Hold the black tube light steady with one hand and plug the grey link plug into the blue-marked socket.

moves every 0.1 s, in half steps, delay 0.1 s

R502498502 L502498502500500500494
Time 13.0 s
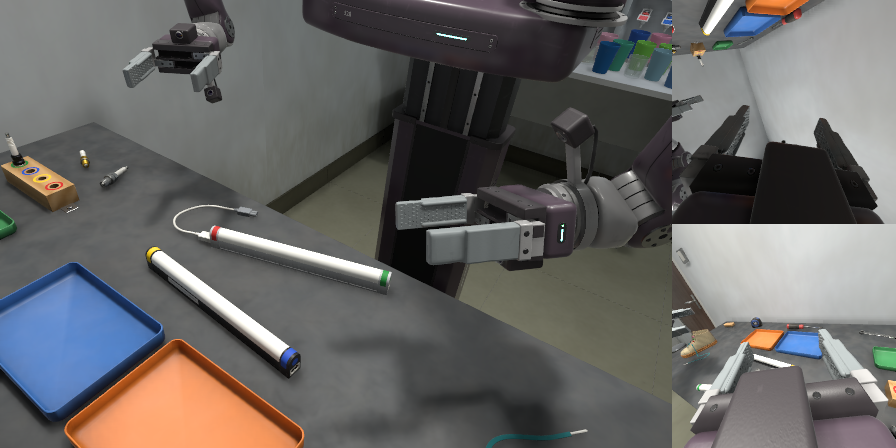C537 R441563413486506401401504514094e439492474 L524565329401507487510462408094e583493329

L498502504499502494500
L489510507497502486488
L477520512495504473500
L466530519492508459494
L459536524489514451500
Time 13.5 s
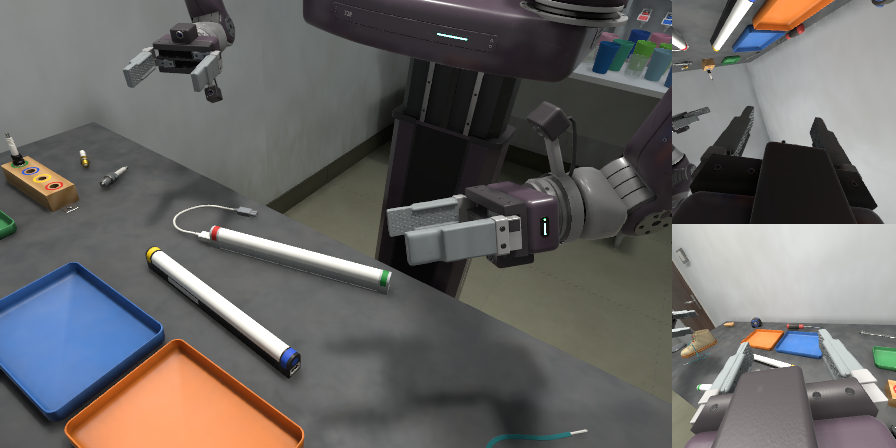C537 R441563413486507401401504514094e439492474 L521568330403521489502459409076e579489329

L455538526485516446494
L455540526481518444500
L455542526479520444494
L456542524479522446500
L453542526477522446494
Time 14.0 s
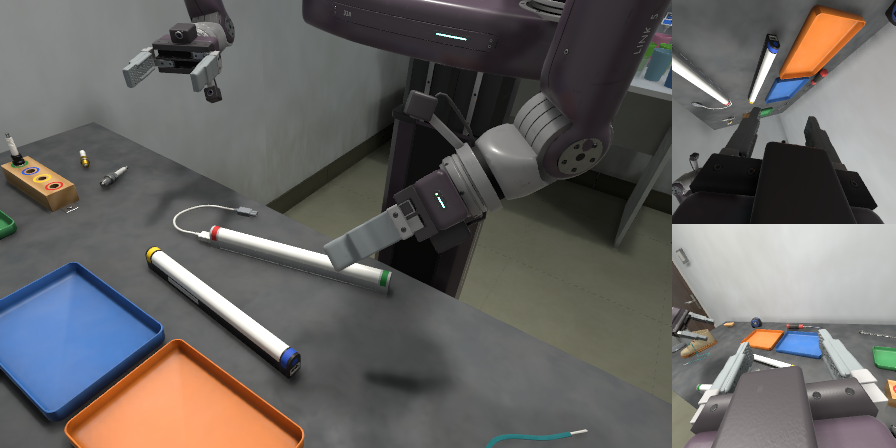C537 R441563413486507401401504514094e439492474 L507580336423564496466454418064e556475338

L449540525477520446500
L443536525477516446494
L437536526479512446500
L431540530481508444494
L441534526488500457500
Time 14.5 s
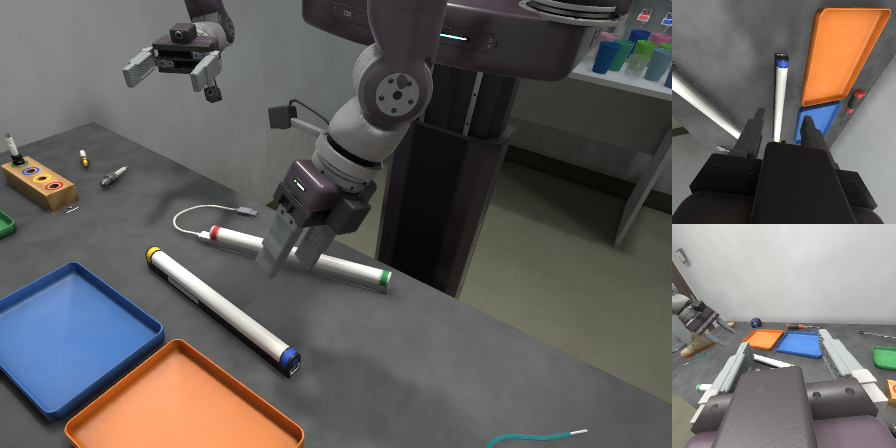C537 R441563413486507401401504514094e439492474 L491591343462592491433466434046e530470358

L458522520497496474500
L471514509500494484500
L477516508501494486500
L477516510503494488500
L475516514503494488500
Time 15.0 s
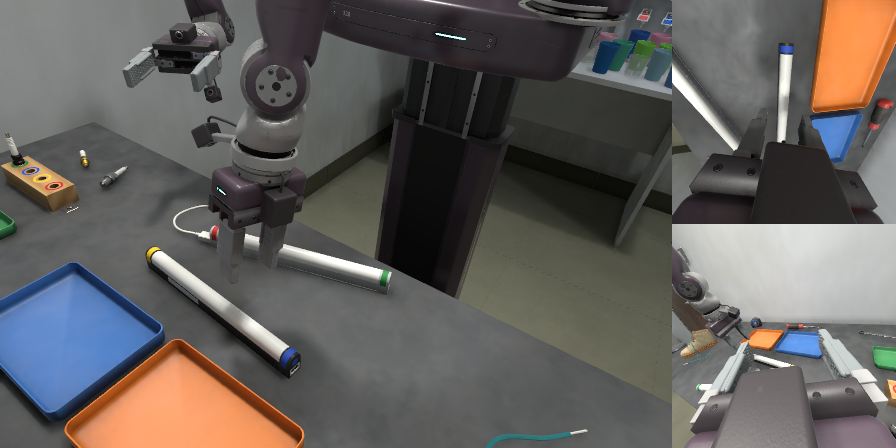C537 R441563413486507401401504514094e439492474 L480597348485598488430481432046e515476368

L464524517508490485500
L451536525514484483500
L455536526515486485500
L470528519513490491500
L485516509508494499500
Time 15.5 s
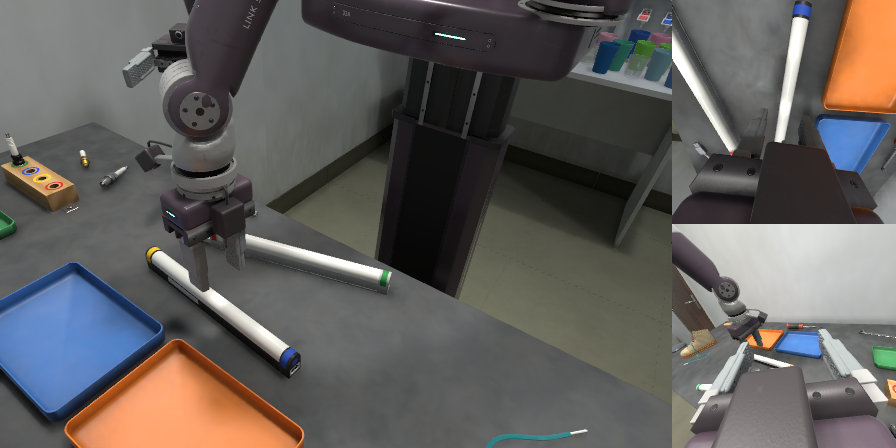C537 R440563413486507401401504514094e439492474 L469605353500600498436498423046e509491371

hold
hold
hold
hold
hold
hold
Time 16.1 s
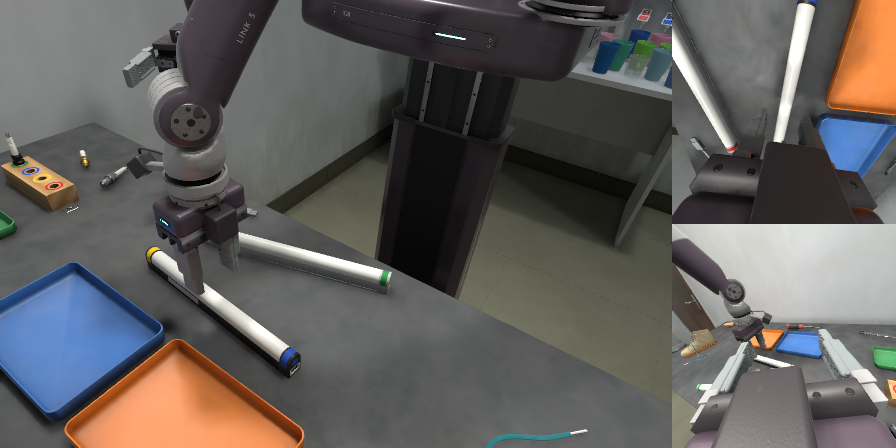C537 R441563413486506401401504514094e439492474 L468607354500600500437500422046e508495371

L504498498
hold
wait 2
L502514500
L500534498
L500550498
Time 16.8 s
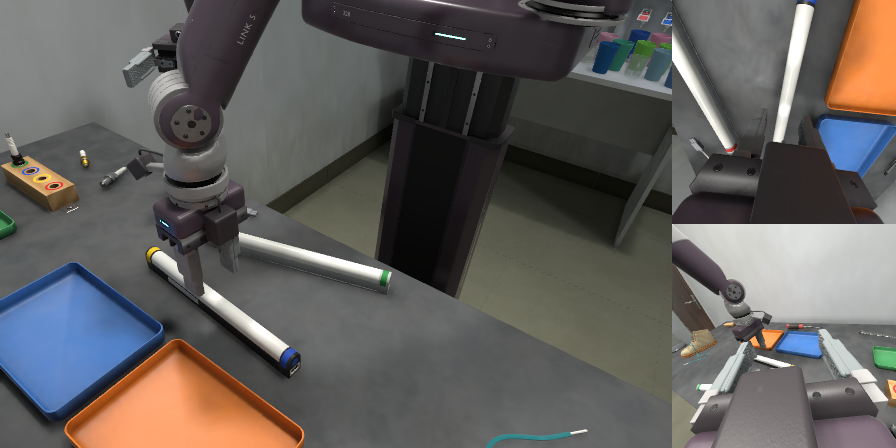C537 R441563413486506401401504514094e439492474 L468608353500600500437500422046e508496371

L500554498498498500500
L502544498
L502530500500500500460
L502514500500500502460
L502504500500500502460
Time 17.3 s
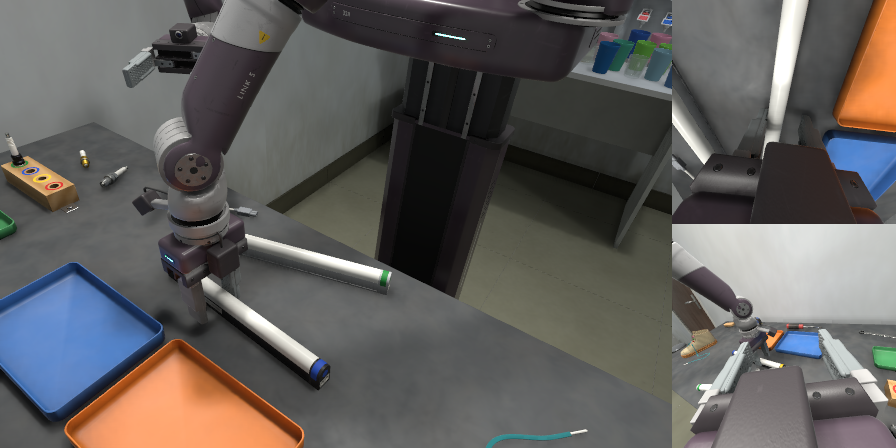C537 R441563413486507401401504514094e439492474 L468620353501600500438501422041e508509371

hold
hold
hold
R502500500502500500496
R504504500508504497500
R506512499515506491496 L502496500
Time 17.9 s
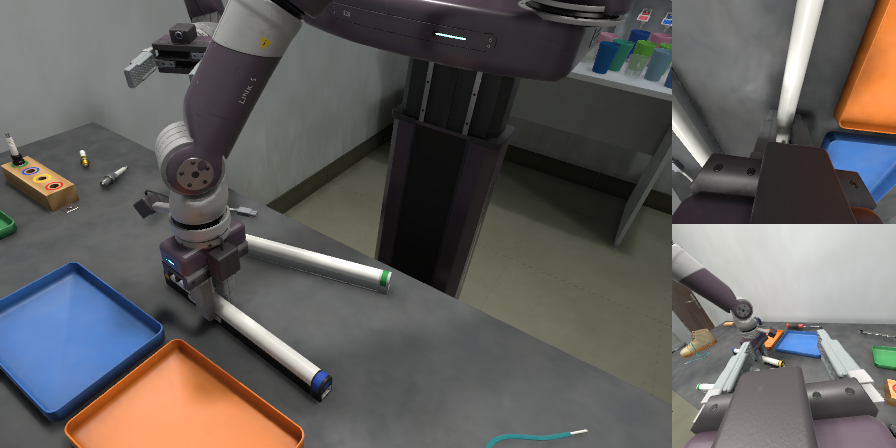C537 R440563413486508401401504515090e439491474 L468621353500600500438500422022e508509371

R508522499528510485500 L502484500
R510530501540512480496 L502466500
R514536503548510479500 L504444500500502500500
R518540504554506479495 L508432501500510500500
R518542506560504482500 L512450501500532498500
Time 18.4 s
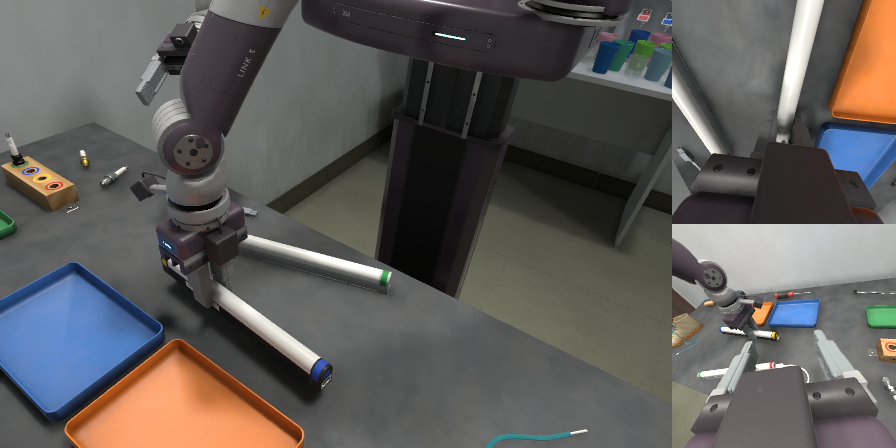C537 R442571413481541411404513526077e441481469 L468613353499600500436499423022e508502371

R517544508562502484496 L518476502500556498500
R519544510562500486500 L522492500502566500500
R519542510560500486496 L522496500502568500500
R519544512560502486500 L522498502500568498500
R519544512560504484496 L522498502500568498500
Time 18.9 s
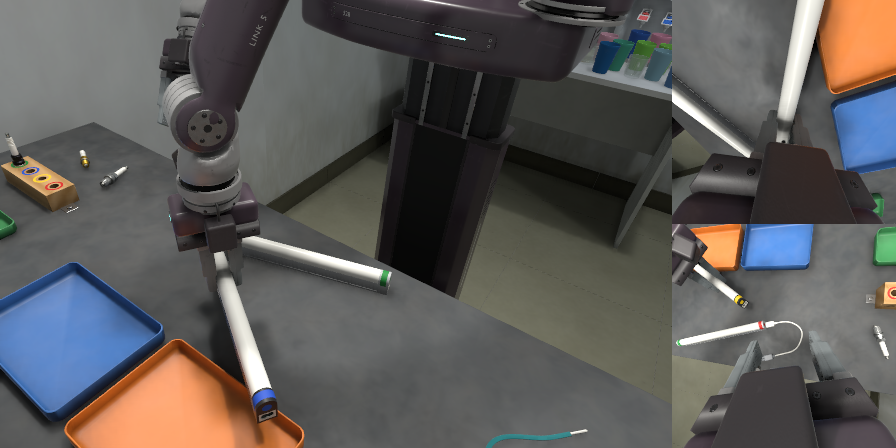C537 R446583415488584446407509535069e447467448 L472608353500600500406500466022e509494370

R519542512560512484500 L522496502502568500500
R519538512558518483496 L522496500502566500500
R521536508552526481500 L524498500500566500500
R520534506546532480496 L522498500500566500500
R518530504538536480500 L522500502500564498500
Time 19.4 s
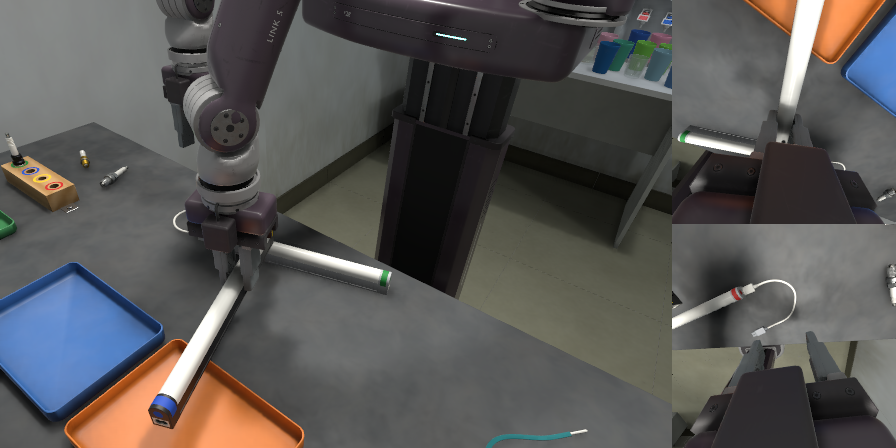C537 R452595417500600494415503553057e454467425 L477608353500600500404500529022e510491369

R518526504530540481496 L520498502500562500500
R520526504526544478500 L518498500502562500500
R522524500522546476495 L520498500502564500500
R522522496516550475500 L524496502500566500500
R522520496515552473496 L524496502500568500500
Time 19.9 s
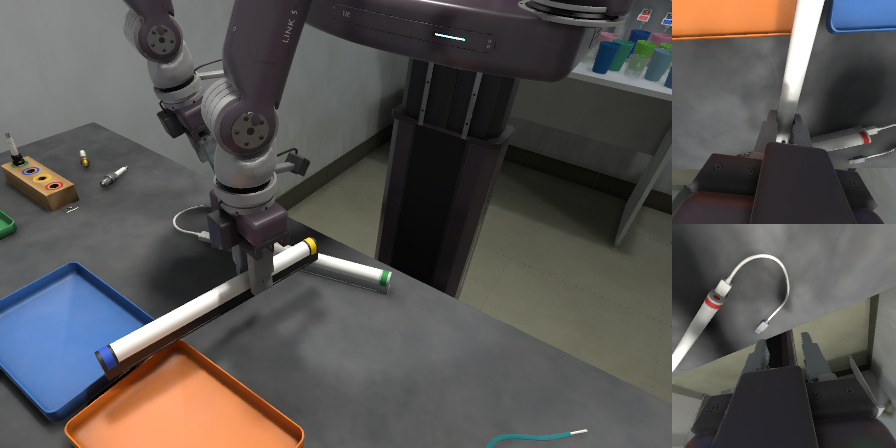C537 R456603417524596516444501583048e447477412 L482608353500600500437500578022e511489368

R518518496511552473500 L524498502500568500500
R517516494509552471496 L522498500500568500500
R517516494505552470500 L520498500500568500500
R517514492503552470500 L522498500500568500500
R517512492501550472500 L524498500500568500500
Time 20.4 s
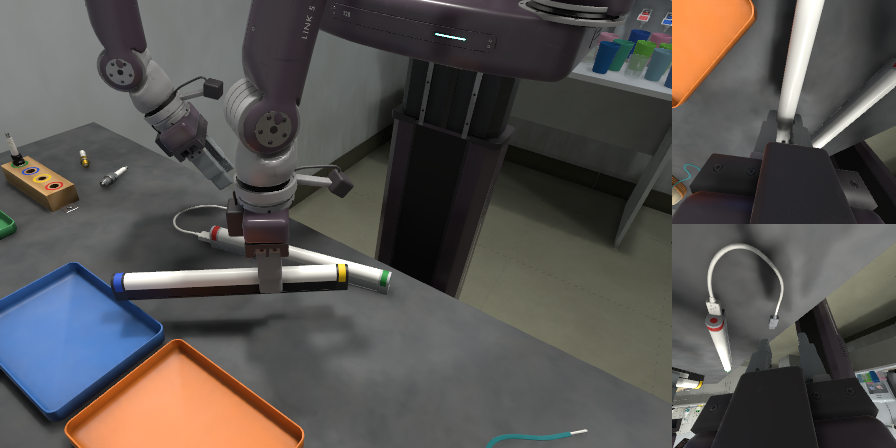C537 R461608416555584505489501599040e438490417 L488608354500600500497500600022e512486367

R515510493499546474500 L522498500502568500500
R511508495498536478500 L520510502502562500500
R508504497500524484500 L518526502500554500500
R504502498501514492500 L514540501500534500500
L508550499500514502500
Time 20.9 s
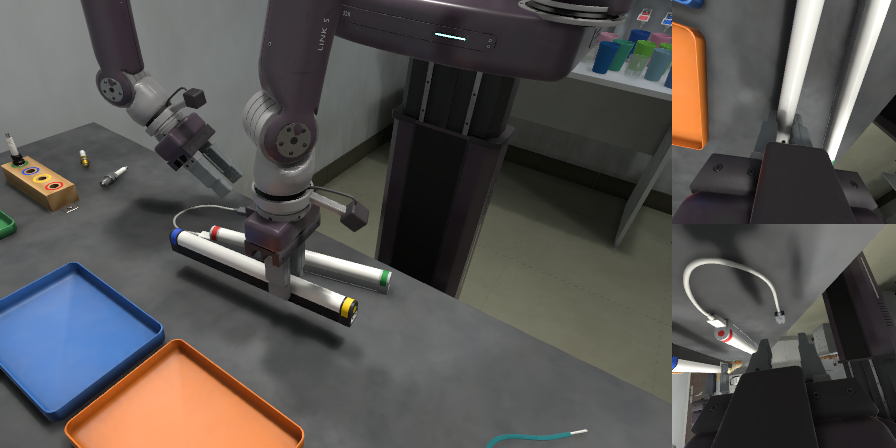C537 R463610414569571485522500598040e432501427 L492612354501600500550500586022e513488366

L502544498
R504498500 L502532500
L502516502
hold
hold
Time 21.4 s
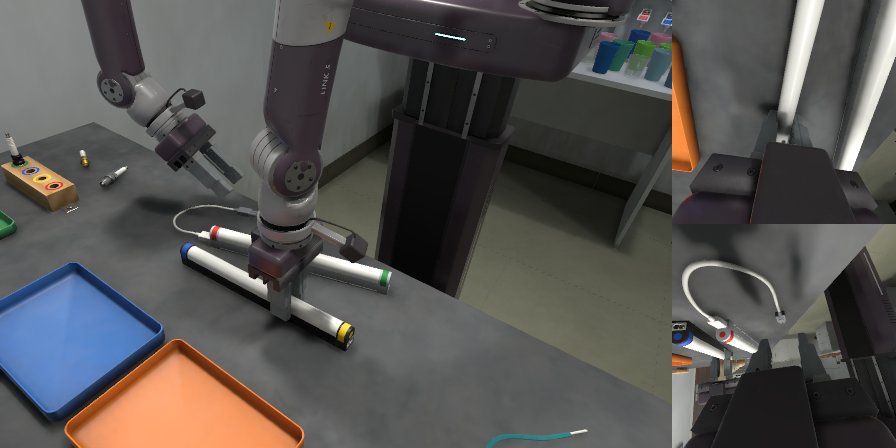C537 R464610414569571484523500597040e432501428 L492621354499600500553501585022e512497365

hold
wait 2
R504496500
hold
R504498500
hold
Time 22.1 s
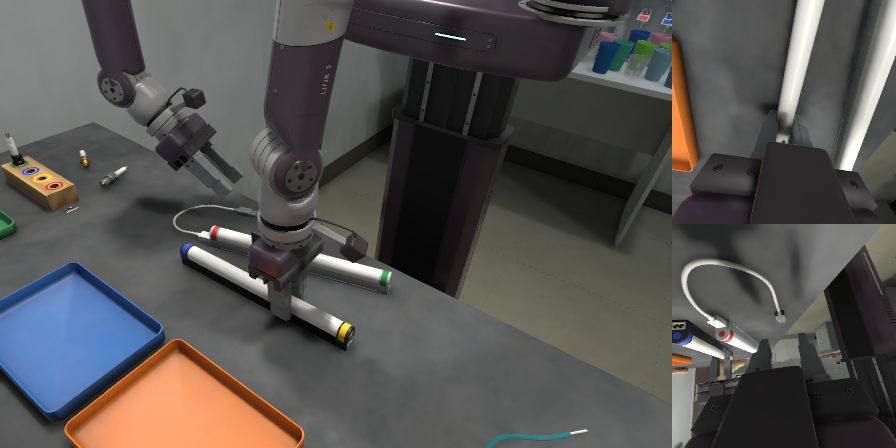C537 R464610414569571484523500597040e432501428 L492621354499600500552501585022e512497365

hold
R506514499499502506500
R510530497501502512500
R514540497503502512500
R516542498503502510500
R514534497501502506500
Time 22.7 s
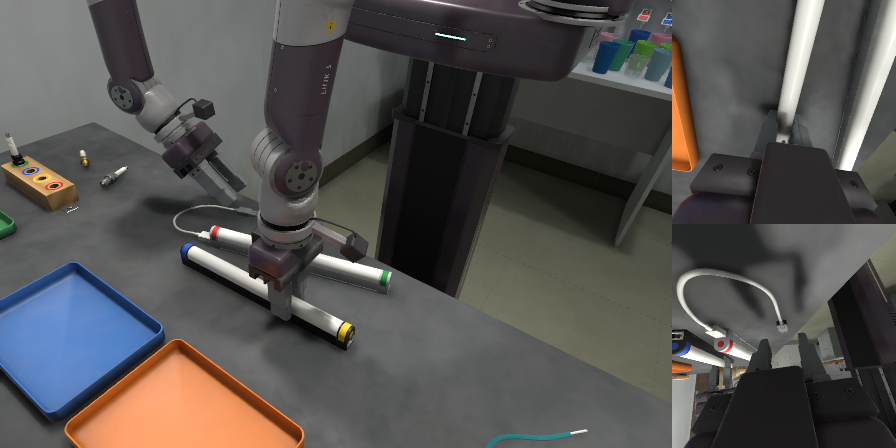C537 R465616414564575484524500597040e433504426 L492621354499600500552501585022e512497365

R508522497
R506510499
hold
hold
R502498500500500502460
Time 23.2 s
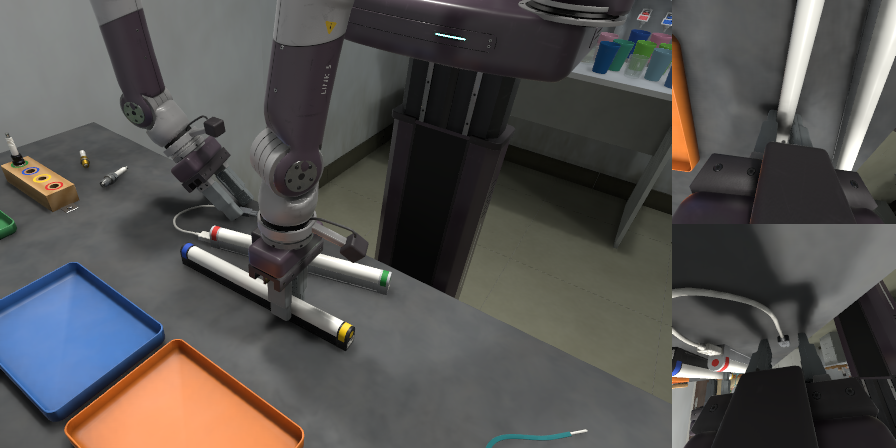C537 R467622413562576484525500597040e434508425 L492621354499600500552500585022e512497365

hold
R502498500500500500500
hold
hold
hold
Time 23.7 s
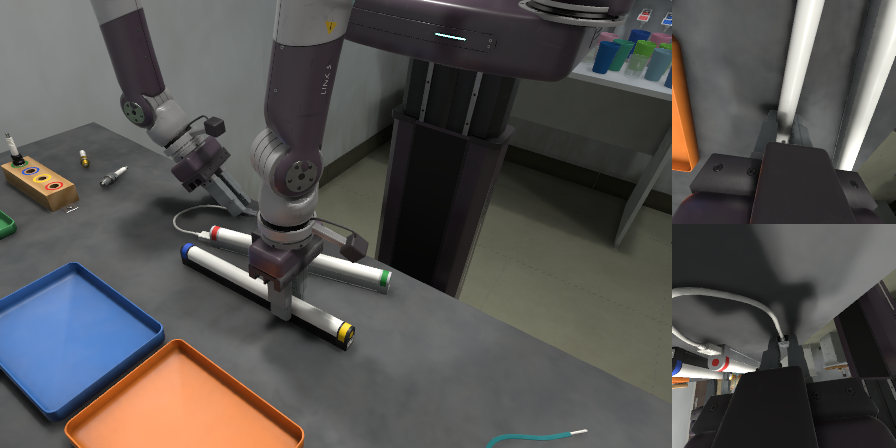C537 R467622413562577484525500597015e434508425 L492621354499600500552500585022e512497365

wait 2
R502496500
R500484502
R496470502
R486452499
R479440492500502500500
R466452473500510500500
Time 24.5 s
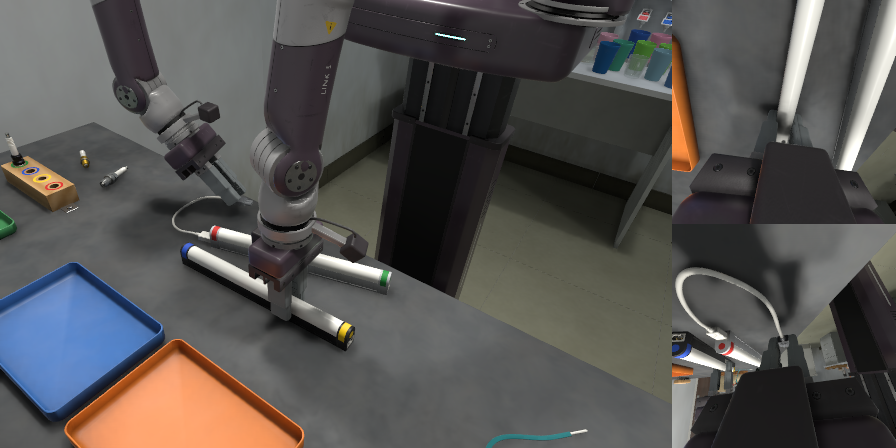C537 R464614413562577483525501597015e434502425 L492621354499600500552500585022e512497365

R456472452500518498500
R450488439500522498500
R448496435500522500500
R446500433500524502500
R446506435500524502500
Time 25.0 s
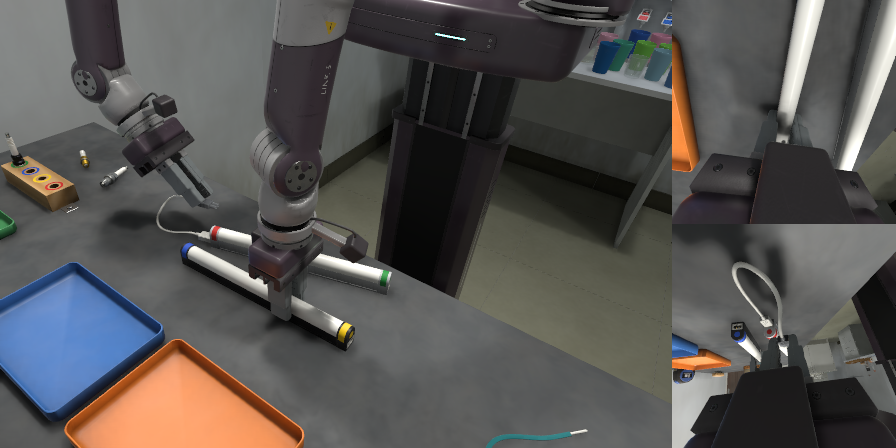C537 R452609398559577474541500591015e434497423 L492621354499600500552500585022e512497365

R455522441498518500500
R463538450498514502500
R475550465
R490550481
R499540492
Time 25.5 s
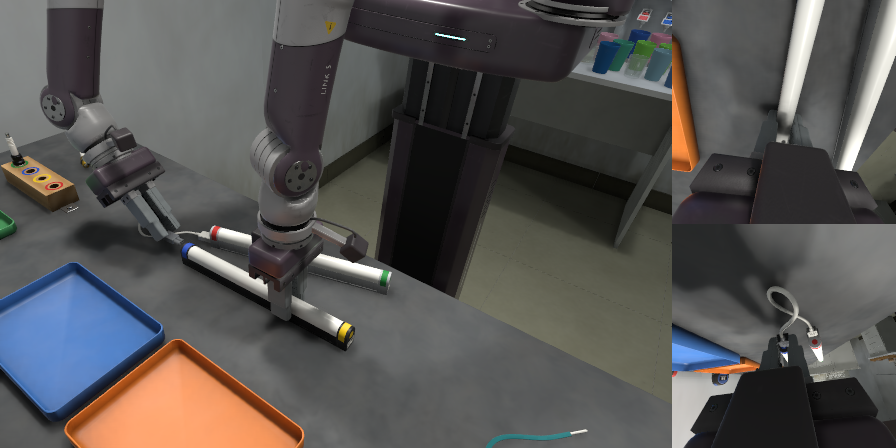C537 R442617385555576466552500585015e435509420 L492621354499600500552500585022e512497365

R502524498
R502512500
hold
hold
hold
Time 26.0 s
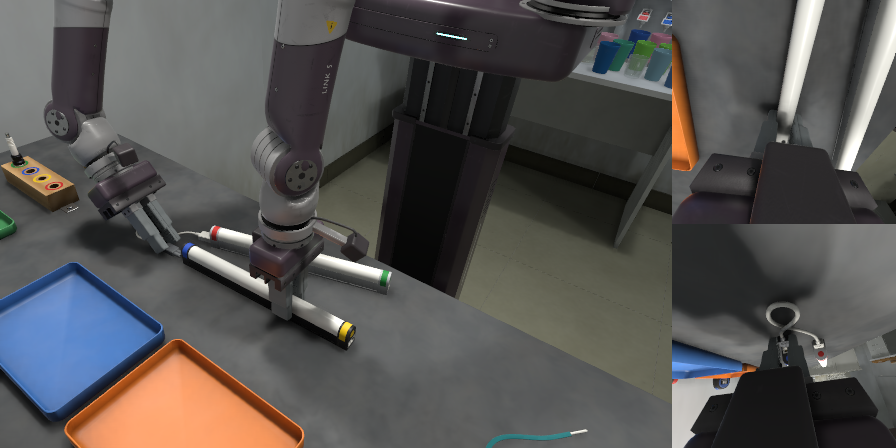C537 R442621385555576466552501585015e436515420 L493621354499600500552501585022e512497365

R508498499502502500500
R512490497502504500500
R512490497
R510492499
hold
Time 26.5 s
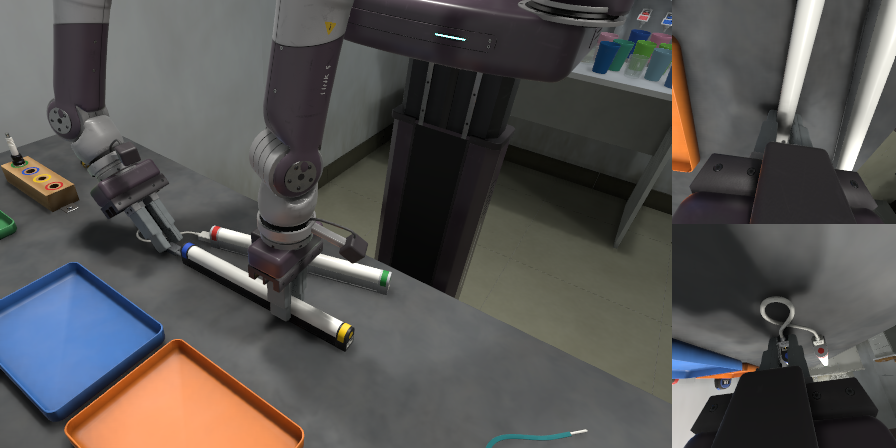C537 R443620384554577465554500584015e436513419 L492621354499600500553500585022e512497365

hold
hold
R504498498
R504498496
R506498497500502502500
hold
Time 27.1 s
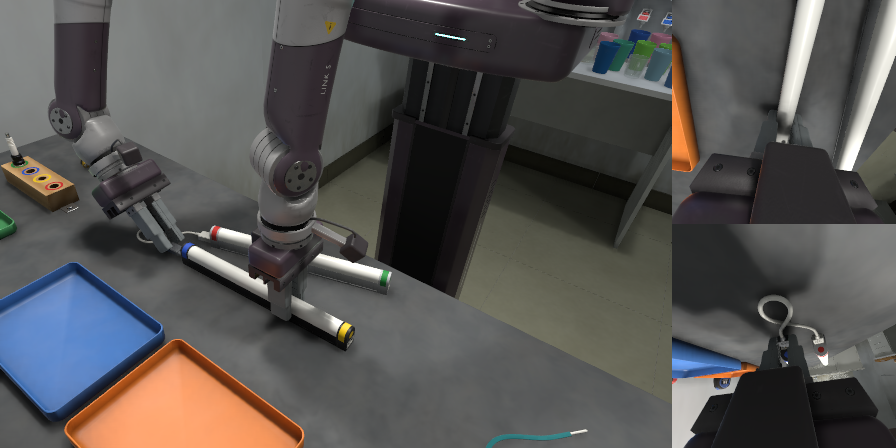C537 R444620384554577465554500584015e436512418 L492621354499600500552500585022e512497365

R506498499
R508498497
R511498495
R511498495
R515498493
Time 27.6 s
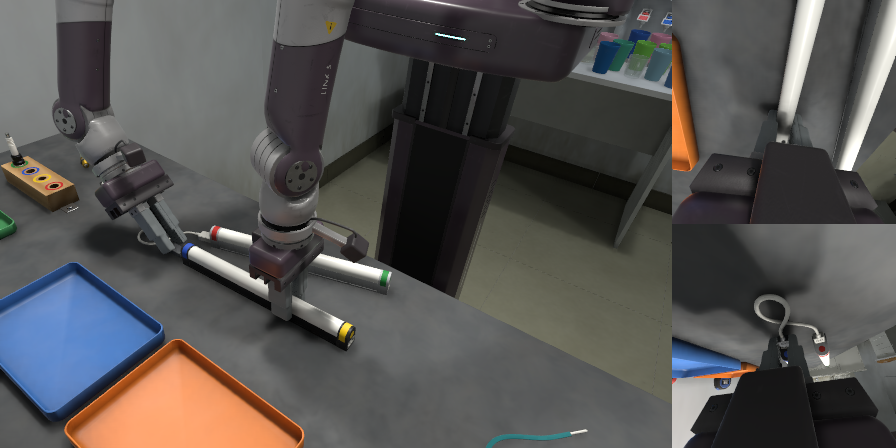C537 R445620383553577465555500584015e437512418 L493621354499600500552500585022e512497365

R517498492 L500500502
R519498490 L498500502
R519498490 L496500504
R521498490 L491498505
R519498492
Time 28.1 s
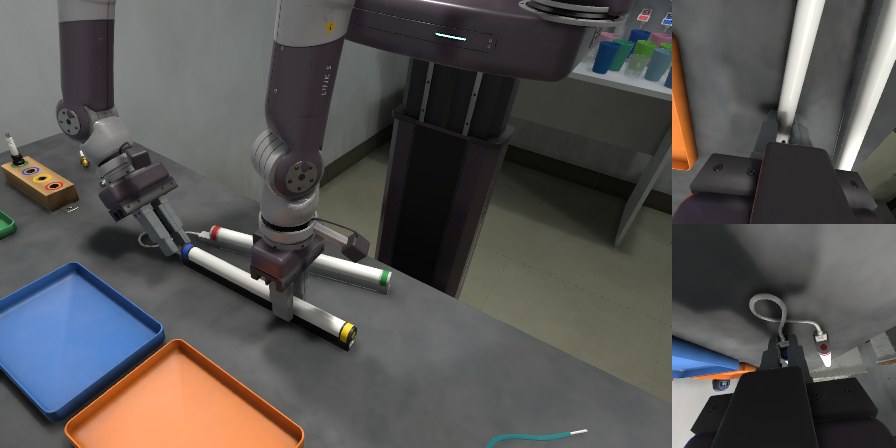C537 R447620381552578466554500584015e438510416 L493621354500600500551500586022e512497365

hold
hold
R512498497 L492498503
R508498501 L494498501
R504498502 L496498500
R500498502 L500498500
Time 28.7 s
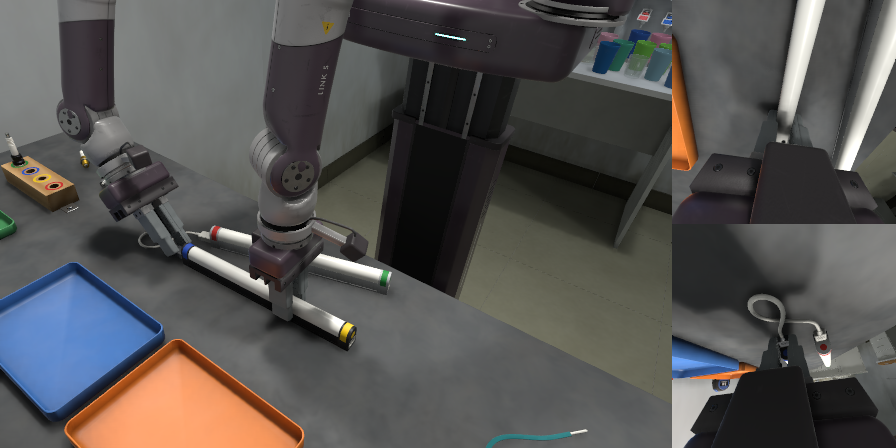C537 R447620382553578466555500584015e438510416 L493621354500600500552500585022e512497365

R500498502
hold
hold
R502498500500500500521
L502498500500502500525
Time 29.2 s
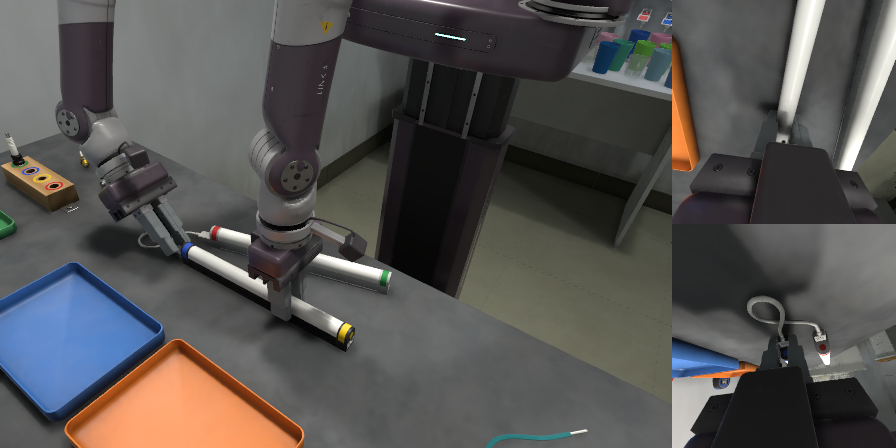C537 R447620382554577465555500584015e437511417 L492621354500600500552500585022e512497365

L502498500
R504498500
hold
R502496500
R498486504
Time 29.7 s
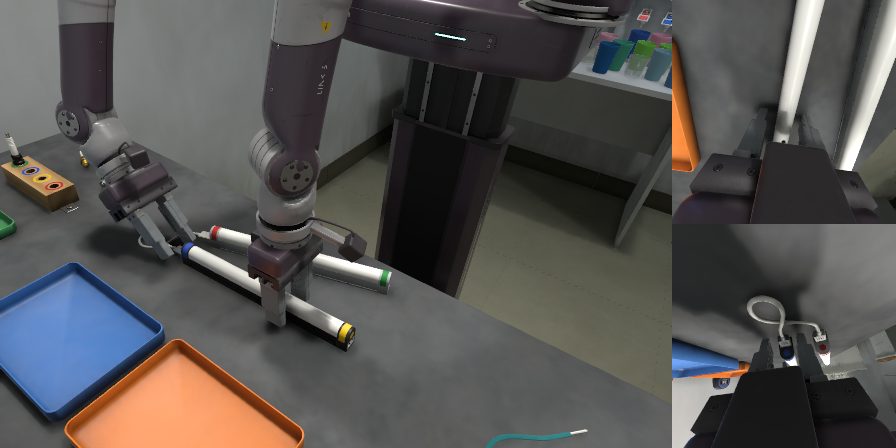C537 R447620382554577465555500584036e437511417 L493621354500600500553500585047e512497365

R493474507 L502496500
R485460513 L504482500
R478446516 L506464503
R472434521 L513440507
R468428523 L525422512
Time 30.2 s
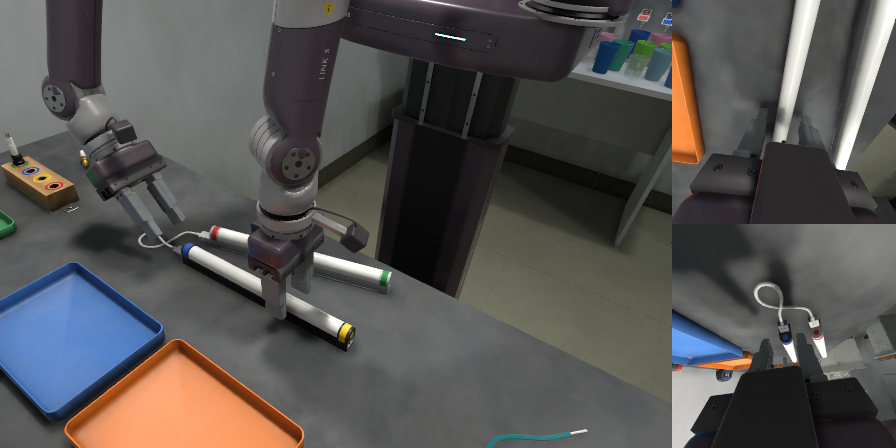C537 R443610385554577465555500584036e436504419 L493616354500600500553500585047e512493365

R470434523 L533418517
R474444520 L536424520
R483458514 L533442515
R489472509 L525462510
R496484504 L514482505
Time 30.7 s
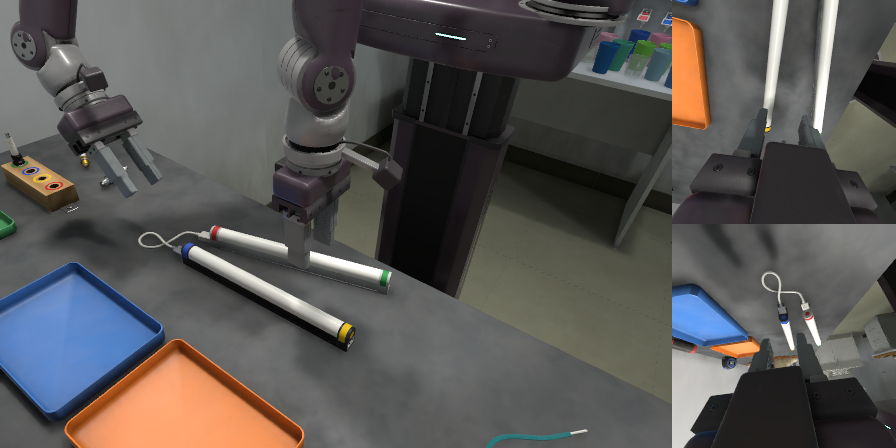C537 R435596390553577465555500584036e433491424 L500597358499600499553501585047e517474368

R500494502 L506494503
hold
hold
hold
hold
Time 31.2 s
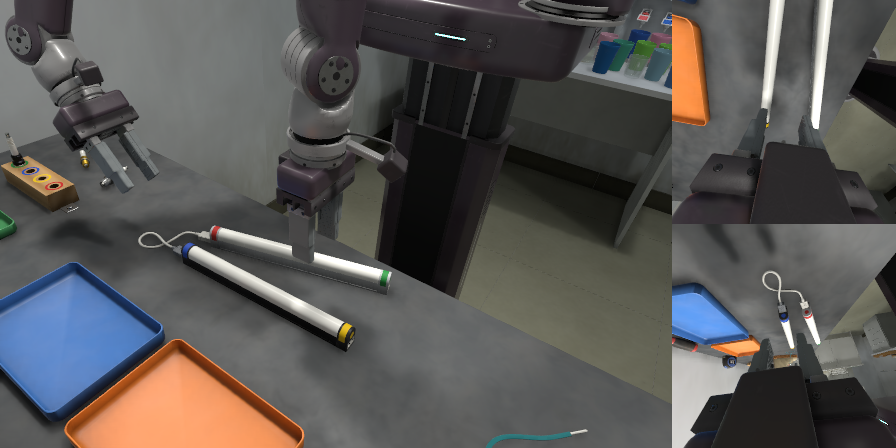C537 R435595390554577465555500584036e433490425 L501596359500600500553500585047e518471369

hold
hold
hold
hold
hold
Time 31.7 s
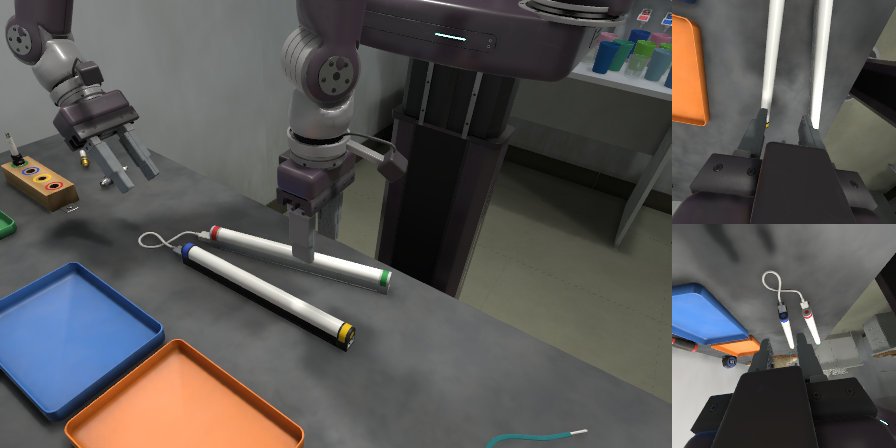C537 R435595390554577465555500584036e433490425 L501596359500600500553500585047e518471369

done
